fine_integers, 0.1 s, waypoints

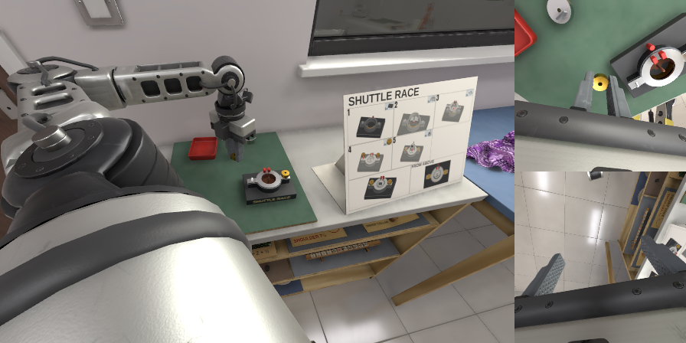R 318 -125 372, 0 0 -100, 0 100 0, 110. L 276 443 103, 0 0 -100, 28 -96 0, 19. Base. Head 55 45. Camera 87 67 448, 41 58 -70, 82 -57 0
31757,-12507,37209,-3,31407,28,11000,27614,44302,10258,-31101,-4395,71,1937,0,0,0,9582,7788

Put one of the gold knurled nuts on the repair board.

31764,-12527,37190,2,31412,28,11000,27424,46021,9690,-31299,2508,49,0,-15,-5,0,9466,7770
